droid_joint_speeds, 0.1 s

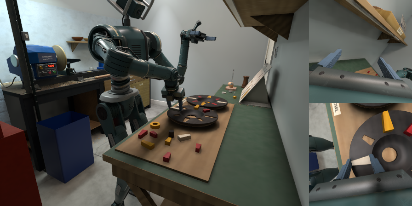R joints 77 41 -101 118 -104 54 -11, 363 -48 917, 1 41 -91, 100 -1 1, 53. L joints 35 17 15 138 -120 88 12, 444 185 1288, 78 -62 -7, -60 -77 22, 110. Torso joints 461. Base. Camera 680 -896 1228, -44 84 -31, 88 47 1

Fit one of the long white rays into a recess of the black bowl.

[0.00, 0.00, 0.00, 0.00, 0.00, 0.00, 0.00, 0.38, 0.00, 0.00, 0.00, 0.00, 0.00, 0.00, 0.00, 0.00, 0.000, 0.000, 0.000, 0.00]
